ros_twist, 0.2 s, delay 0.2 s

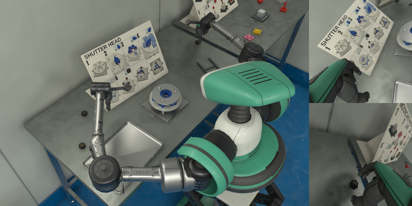R 622 -623 48, -1 1 -100, 66 -75 -1, 54, tips 15 12 124, 24 81 126, 6 81 126, -10 40 66, -22 39 59. L 583 137 150, 1 2 -100, -77 64 0, 32, tips 15 -14 124, 15 -79 126, 7 -43 74, -10 -40 66, -21 -39 59. Base. Camera -148 669 1152, 43 -50 -75, -75 -66 0

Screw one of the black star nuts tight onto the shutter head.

right_twist: {linear: {x: 0.008, y: -0.001, z: -0.013}, angular: {x: 0.00, y: 0.00, z: 0.00}}
right_gripper: {position: 0.046}
right_thumb: {thumb_x: 0.000, thumb_y: 0.032, thumb_z: 0.000}
right_index: {index_x: 0.000, index_y: -0.031, index_z: 0.000}
right_middle: {middle_x: 0.002, middle_y: -0.031, middle_z: 0.000}
right_ring: {ring_x: 0.000, ring_y: 0.000, ring_z: 0.000}
right_little: {little_x: 0.000, little_y: 0.000, little_z: 0.000}
left_twist: {linear: {x: 0.000, y: 0.000, z: 0.000}, angular: {x: 0.00, y: 0.00, z: 0.00}}
left_gripper: {position: 0.033}
left_thumb: {thumb_x: 0.000, thumb_y: 0.000, thumb_z: 0.000}
left_index: {index_x: 0.000, index_y: 0.000, index_z: 0.000}
left_middle: {middle_x: 0.000, middle_y: 0.000, middle_z: 0.000}
left_ring: {ring_x: 0.000, ring_y: 0.000, ring_z: 0.000}
left_little: {little_x: 0.000, little_y: 0.000, little_z: 0.000}
cmd_vel: {linear: {x: 0.000, y: 0.000}, angular: {z: 0.00}}
